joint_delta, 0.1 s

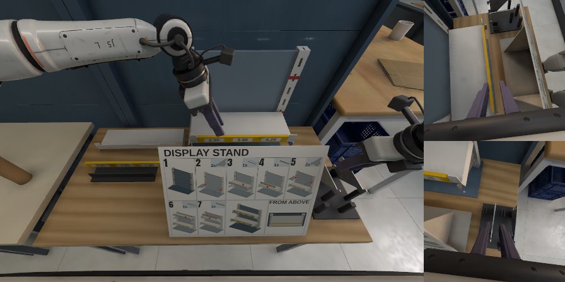R joints 96 91 -104 127 -105 70 -142, 395 -392 170, 29 0 -96, 0 -100 0, 24. L joints 98 21 -97 88 -74 67 -25, 487 -22 236, 1 -35 -94, -100 -2 -1, 28. Torso joints 389. Base. Head 0 51. Camera 146 0 592, 63 0 -78, 0 -100 0

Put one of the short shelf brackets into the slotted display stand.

R455498461503421419536500 L518588494571514514482500 B500500500 E499500
